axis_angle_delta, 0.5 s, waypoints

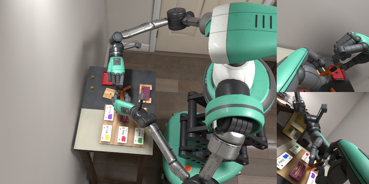R 503 -23 849, -9 48 -87, -14 86 49, 11, tips 17 28 106, 18 65 108, 6 43 74, -10 41 66, -21 39 59. L 497 0 821, 15 -87 -46, -98 -17 0, 10, tips 15 -31 126, 24 -57 126, 5 -56 126, -10 -43 57, -21 -39 54. Base. Camera 381 687 1988, 3 -52 -85, -99 -11 4

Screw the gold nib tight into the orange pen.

right position: 0.0 0.0 0.2; rotation: 0.05 -0.48 0.88 8.7; gripper: 0.2; thumb: 0.0 0.5 0.0; index: 0.1 -0.9 0.0; middle: 0.0 0.0 -0.1; ring: 0.0 0.0 0.0; little: -0.1 0.0 0.0
left position: 0.1 0.1 -0.1; gripper: 0.0; thumb: 0.2 -2.4 -0.8; index: -0.3 1.0 -0.4; middle: 0.0 1.2 -0.7; ring: 0.0 0.1 0.0; little: 0.0 -0.1 0.0
base: 0.0 0.0 0.0
